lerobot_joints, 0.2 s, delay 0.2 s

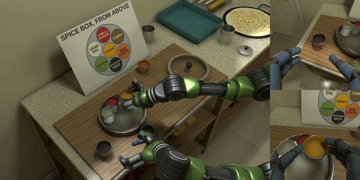R joints -38 23 80 -9 -45 118, 686 113 126, 78 -25 -57, -21 -97 14, 49, tips 0 -34 146, 12 30 146, -12 35 147. L joints 30 -3 120 53 -94 53, 545 341 140, 76 8 -64, 0 -99 -12, 62, tips 0 40 145, 12 -39 146, -12 -40 147. Torso joints 649. Camera 304 726 990, 32 -57 -76, -87 -48 -1
{"right_j1.pos": -37.9, "right_j2.pos": 23.2, "right_j3.pos": 80.2, "right_j4.pos": -9.5, "right_j5.pos": -45.3, "right_j6.pos": 118.4, "right_grip.pos": 39, "right_thumb_x.pos": 0.0, "right_thumb_y.pos": -33.5, "right_thumb_z.pos": 145.7, "right_index_x.pos": 11.5, "right_index_y.pos": 30.0, "right_index_z.pos": 146.1, "right_middle_x.pos": -11.5, "right_middle_y.pos": 34.6, "right_middle_z.pos": 147.0, "left_j1.pos": 30.4, "left_j2.pos": -3.3, "left_j3.pos": 119.9, "left_j4.pos": 52.6, "left_j5.pos": -93.7, "left_j6.pos": 52.9, "left_grip.pos": 49, "left_thumb_x.pos": 0.0, "left_thumb_y.pos": 39.9, "left_thumb_z.pos": 145.1, "left_index_x.pos": 11.5, "left_index_y.pos": -38.5, "left_index_z.pos": 146.2, "left_middle_x.pos": -11.5, "left_middle_y.pos": -39.6, "left_middle_z.pos": 146.8, "t1.pos": 648.6}

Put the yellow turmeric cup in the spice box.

{"right_j1.pos": -41.0, "right_j2.pos": 26.8, "right_j3.pos": 73.8, "right_j4.pos": -13.7, "right_j5.pos": -42.5, "right_j6.pos": 123.3, "right_grip.pos": 26, "right_thumb_x.pos": 0.0, "right_thumb_y.pos": -27.2, "right_thumb_z.pos": 144.3, "right_index_x.pos": 11.5, "right_index_y.pos": 27.4, "right_index_z.pos": 146.1, "right_middle_x.pos": -11.5, "right_middle_y.pos": 27.3, "right_middle_z.pos": 145.8, "left_j1.pos": 30.3, "left_j2.pos": -3.3, "left_j3.pos": 120.0, "left_j4.pos": 52.6, "left_j5.pos": -93.7, "left_j6.pos": 52.9, "left_grip.pos": 49, "left_thumb_x.pos": 0.0, "left_thumb_y.pos": 40.2, "left_thumb_z.pos": 145.2, "left_index_x.pos": 11.5, "left_index_y.pos": -38.4, "left_index_z.pos": 146.2, "left_middle_x.pos": -11.5, "left_middle_y.pos": -40.1, "left_middle_z.pos": 146.8, "t1.pos": 648.6}
